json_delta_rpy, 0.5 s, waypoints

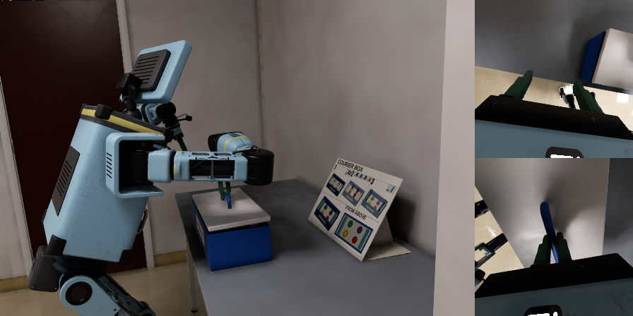R 400 -104 186, 2 -2 -100, 96 -29 3, 13. L 415 298 311, 32 -11 -94, -30 -95 1, 80. Base. Camera -224 -1296 591, 49 85 -19, 86 -51 -6

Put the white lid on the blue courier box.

{"right": {"position": {"x": -3.8, "y": 8.5, "z": -5.6}, "rotation": {"roll": 0.9, "pitch": 0.8, "yaw": -0.1}, "grip": 0.00}, "left": {"position": {"x": -0.2, "y": -0.3, "z": 0.2}}, "base": {"forward": 0.0, "left": -0.1, "turn_left": 0.0}}
